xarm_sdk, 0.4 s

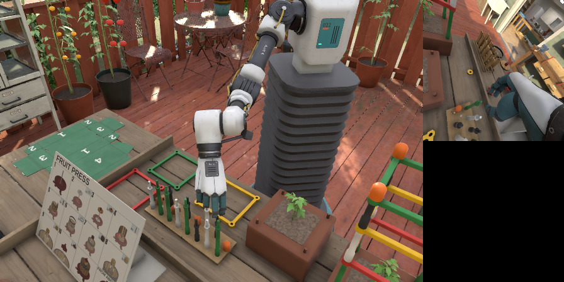R 619 -483 229, 1 0 -100, 100 -2 1, 27, tips 15 26 124, 24 68 125, 6 67 125, -10 40 67, -21 39 59. Base. Camera 1189 -558 869, -80 8 -59, 10 99 0
arm.set_servo_cartesian([619.3, -483.4, 229.4, 179.5, 0.1, 89.1])
arm.set_gripper_position(237)
arm.move_thumb(14.9, 26.0, 124.4)
arm.move_index(23.7, 68.0, 125.3)
arm.move_middle(6.0, 67.4, 125.4)
arm.move_ring(-9.8, 40.1, 66.5)
arm.move_little(-21.3, 39.0, 59.2)
base.move(0.0, 0.0, 0.0)

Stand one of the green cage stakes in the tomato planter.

arm.set_servo_cartesian([622.6, -479.8, 163.7, 179.8, 0.1, 89.2])
arm.move_thumb(15.0, 25.9, 124.5)
arm.move_index(23.6, 68.2, 125.2)
arm.move_middle(6.0, 67.6, 125.5)
arm.move_ring(-9.7, 40.1, 65.6)
arm.move_little(-21.1, 39.0, 59.0)
base.move(-0.1, -0.2, 0.0)
